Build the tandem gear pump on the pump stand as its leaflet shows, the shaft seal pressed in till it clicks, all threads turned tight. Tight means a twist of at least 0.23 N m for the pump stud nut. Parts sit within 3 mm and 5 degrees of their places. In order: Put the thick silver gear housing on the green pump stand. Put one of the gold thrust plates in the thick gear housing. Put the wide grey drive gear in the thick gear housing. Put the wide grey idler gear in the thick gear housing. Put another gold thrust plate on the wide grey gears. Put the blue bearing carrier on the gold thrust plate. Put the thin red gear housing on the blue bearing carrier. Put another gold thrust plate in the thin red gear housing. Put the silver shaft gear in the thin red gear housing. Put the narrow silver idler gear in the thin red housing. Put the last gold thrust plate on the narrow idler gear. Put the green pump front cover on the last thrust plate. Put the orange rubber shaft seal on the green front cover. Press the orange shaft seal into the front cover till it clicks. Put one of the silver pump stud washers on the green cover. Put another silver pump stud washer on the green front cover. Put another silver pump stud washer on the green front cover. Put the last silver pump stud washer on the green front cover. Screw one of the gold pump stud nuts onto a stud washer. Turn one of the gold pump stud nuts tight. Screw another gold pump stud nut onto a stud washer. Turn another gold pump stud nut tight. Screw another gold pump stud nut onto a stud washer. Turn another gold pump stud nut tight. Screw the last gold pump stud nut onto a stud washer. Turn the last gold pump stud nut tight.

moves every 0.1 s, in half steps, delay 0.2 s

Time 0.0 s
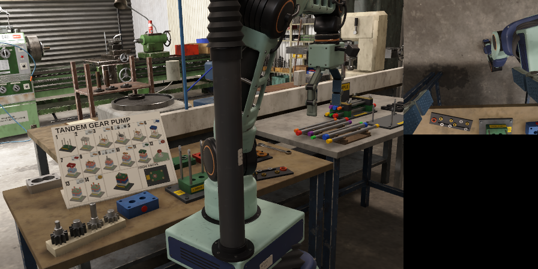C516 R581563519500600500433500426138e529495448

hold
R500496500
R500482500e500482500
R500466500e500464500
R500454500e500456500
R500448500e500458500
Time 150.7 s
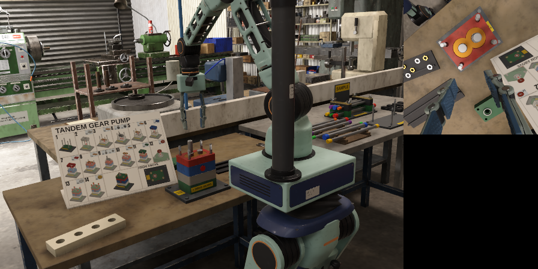C516 R486591612500600499404500472053e523476547

R480532555500442502500
R480532555502444502500
R480534555502444500500
R478534553502444500500
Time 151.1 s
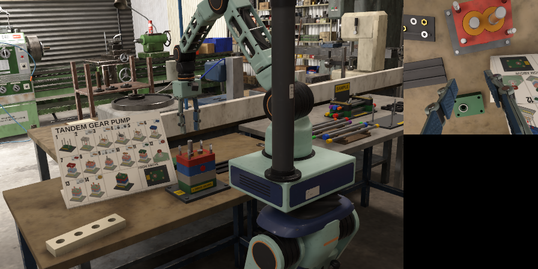C516 R482598624500600499425500434053e519483558

R478532555502442502500
R480532555502442502500
R480532555502444500500
R478532555502444500500
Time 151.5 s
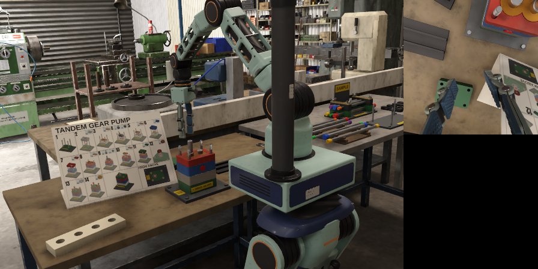C516 R477605636500600500461500408053e516493570

R480534555500444500500
R480534555500444502500
R478534555502444502500
R480534553502444502500
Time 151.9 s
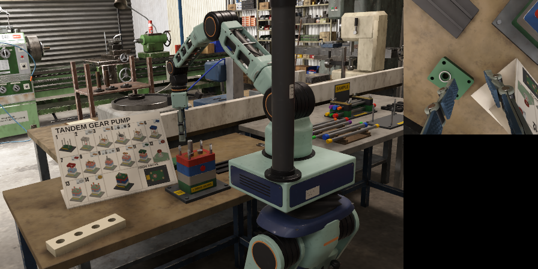C516 R473612648501600499503499400053e515505581

R481538551502446500500
R484550542502458500500
R489562529502472502500
R495554515502484502500
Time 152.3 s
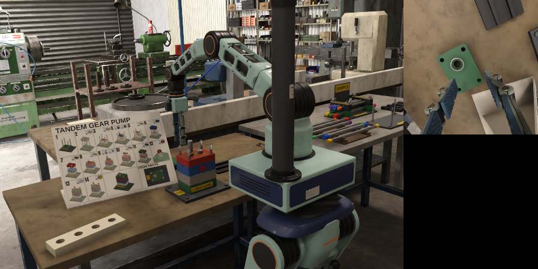C516 R468620660501600499543499410053e514521591

R497536506
R498516500
hold
hold
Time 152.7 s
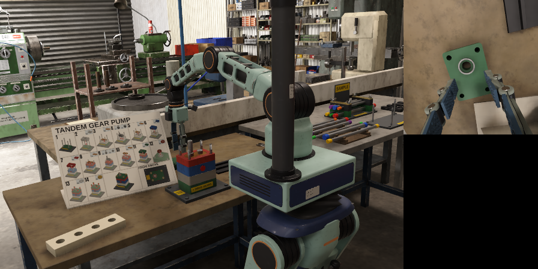C516 R467631664500600500556500417053e513532595

R500506502500500500540
R500514502500500500540
R500520502500500500540
R500520502500498500540
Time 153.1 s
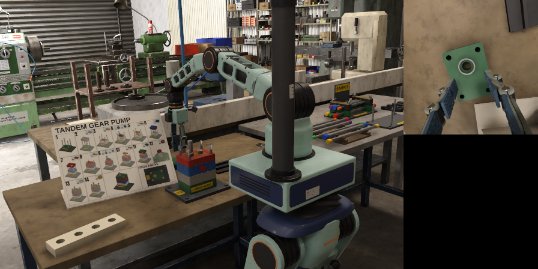C516 R467632664500600500555500417053e512532595

R500520502500498500534
R500524502
R498532502
R498538502
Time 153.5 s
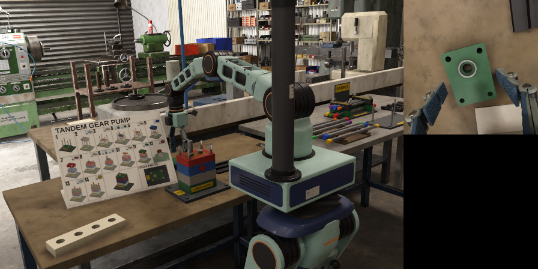C516 R467636664500600500556500417100e512535595

R500536500
R500528502
R500516500
hold
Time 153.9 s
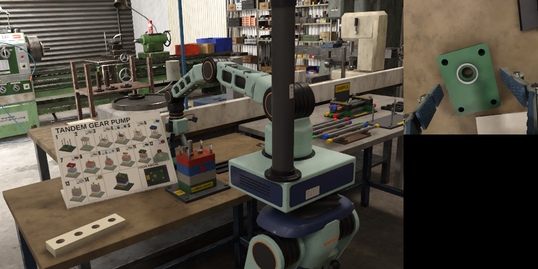C516 R466643664500600500556500417106e511541596

hold
hold
R500500502500500500469
hold
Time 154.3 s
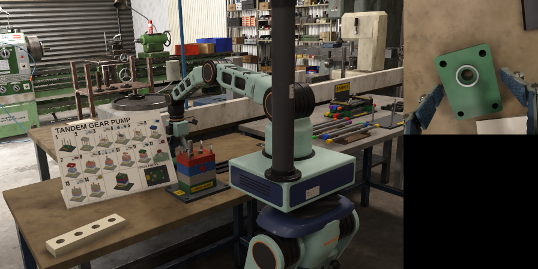C516 R466645664500600500556500417106e511542596

R500500500
hold
hold
hold
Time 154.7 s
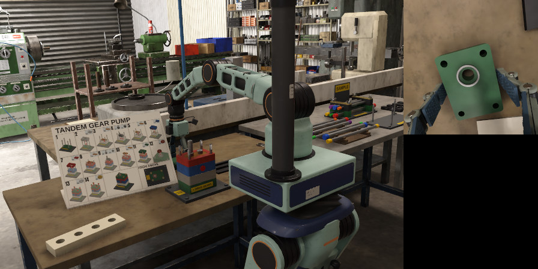C516 R466645665500600500556500417087e511542596

hold
hold
R500498500
R500486500
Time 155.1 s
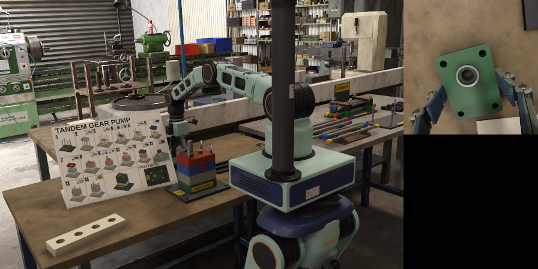C516 R466645664500600500556500417085e511542596

R500470498500502500500
R503440492500510500500
R507418485500522500500
R511418473502536500500
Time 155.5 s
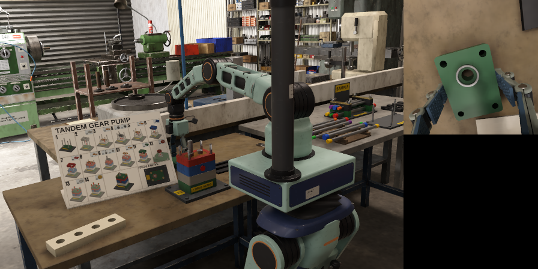C516 R466643664500600500556500417085e511540596

R515434462500548500500e498416467
R516446458498556500500
R516446458500558500500
R518446456500558498500
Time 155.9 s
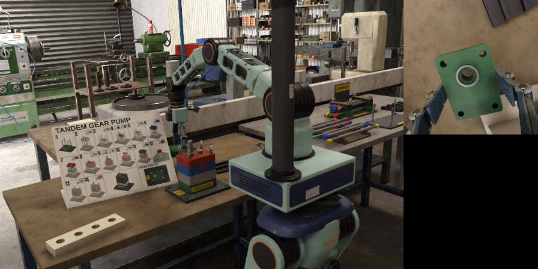C516 R469628659499600501532501405085e512522591

R516448456498556500500
R516450456498556500500
R518448456498558500500
R518448456500558500500
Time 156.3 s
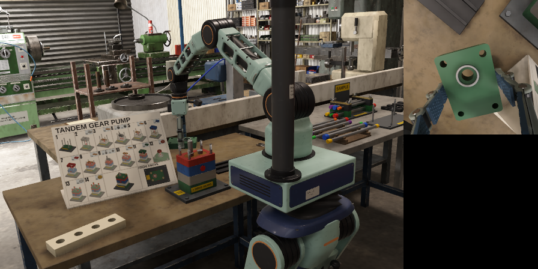C516 R472618649499600501489501401085e513507582

R517448458500556498500
R516450458498556500500
R516450456498558500500
R518450456498558500500
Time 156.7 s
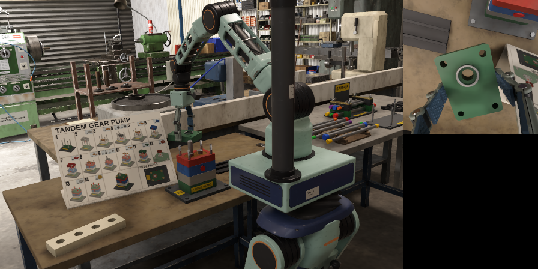C516 R476607640500600501447501415085e514496572

R518448456500558498500
R518448456500558500500
R516452456498558500500
R518456456498558500500
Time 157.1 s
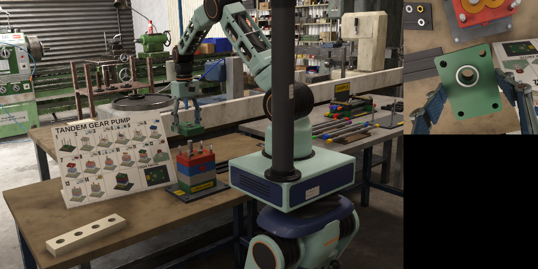C516 R480597631500600501416500446085e516487561

R518460456500558500500
R518466454500560500500
R518470454498562500500
R518478454498560500500
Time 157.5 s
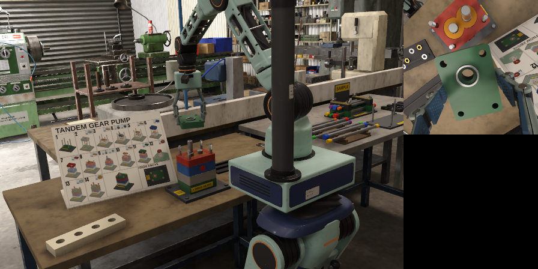C516 R484588621500600501401500488085e520479550

R518482454500562498500
R519488452500562498500
R519492452500562500500e517484462
R518494456498560500500e518486467
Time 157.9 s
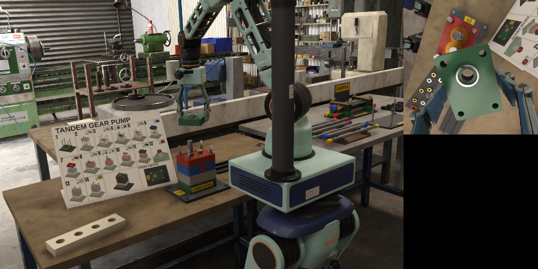C516 R487584611500600501406500534085e525474541

R515498460498554500500
R514518468500544500500
R510534475500534500500
R505538485500520500500
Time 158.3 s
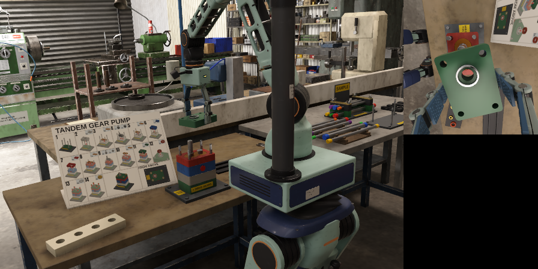C516 R491583601500600500430500572085e529471534

R501530494500508500500
R502514498
hold
hold
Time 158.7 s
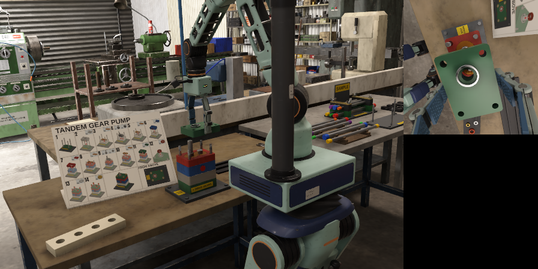C516 R492591598500600500444500583085e527472534

hold
R489500494
R480504486
R475510481
